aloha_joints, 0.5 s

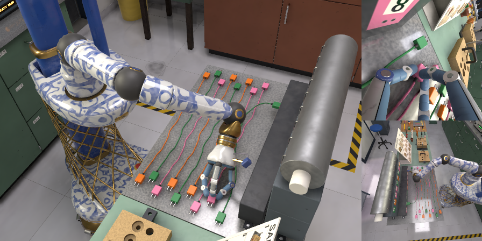R joints 1 79 54 67 69 -93 7, 693 64 821, 41 -72 -56, -62 -67 41, 10, tips 0 -18 146, 3 1 140, -12 14 146. Torso joints 492. Base. Camera 1103 -331 1754, -55 40 -73, 64 77 -6
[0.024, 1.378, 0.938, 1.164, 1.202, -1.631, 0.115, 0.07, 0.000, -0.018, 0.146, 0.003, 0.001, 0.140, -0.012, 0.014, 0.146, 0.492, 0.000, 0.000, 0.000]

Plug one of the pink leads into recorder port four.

[0.163, 1.168, 0.996, 1.543, 1.182, -1.560, 0.112, 0.00, 0.000, -0.006, 0.141, 0.001, 0.001, 0.139, -0.001, 0.001, 0.138, 0.492, 0.000, 0.000, 0.000]
